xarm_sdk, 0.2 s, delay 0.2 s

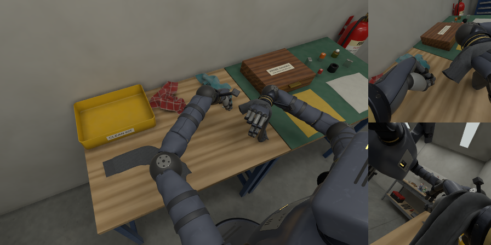R 380 -194 183, -30 76 -57, -21 53 82, 10, tips 15 35 124, 23 59 125, 6 59 125, -10 40 66, -22 39 60. L 551 -231 153, -31 -30 -90, -64 76 -3, 0, tips 15 -41 124, 23 -47 125, 4 -42 123, -10 -43 56, -22 -42 51. Base. Camera 163 277 875, 49 -33 -81, -58 -82 -1
right.set_servo_cartesian([380.2, -193.5, 182.6, 124.9, -0.1, -158.4])
right.set_gripper_position(87)
right.move_thumb(14.8, 34.6, 124.4)
right.move_index(23.4, 59.4, 125.5)
right.move_middle(6.2, 59.4, 125.2)
right.move_ring(-9.8, 40.0, 65.9)
right.move_little(-21.7, 39.1, 59.6)
left.set_servo_cartesian([550.6, -230.7, 152.5, -177.9, -25.1, -140.8])
left.set_gripper_position(0)
left.move_thumb(14.5, -41.0, 124.5)
left.move_index(22.8, -47.1, 124.6)
left.move_middle(4.1, -42.4, 122.6)
left.move_ring(-10.1, -42.7, 55.6)
left.move_little(-22.1, -42.0, 50.6)
base.move(0.0, 0.0, 0.0)

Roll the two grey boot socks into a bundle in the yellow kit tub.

right.set_servo_cartesian([380.8, -194.3, 195.3, 127.2, 0.0, -158.6])
right.set_gripper_position(86)
right.move_thumb(14.6, 34.8, 124.8)
right.move_index(23.4, 59.5, 125.5)
right.move_middle(6.2, 59.6, 125.2)
right.move_ring(-10.6, 40.0, 66.2)
right.move_little(-21.3, 38.4, 59.5)
left.set_servo_cartesian([550.4, -230.1, 159.5, -177.8, -25.1, -140.8])
left.move_thumb(17.2, -61.6, 116.0)
left.move_index(20.2, -38.2, 120.6)
left.move_middle(4.9, -36.7, 119.6)
left.move_ring(-10.6, -42.4, 56.0)
left.move_little(-21.7, -42.0, 50.6)
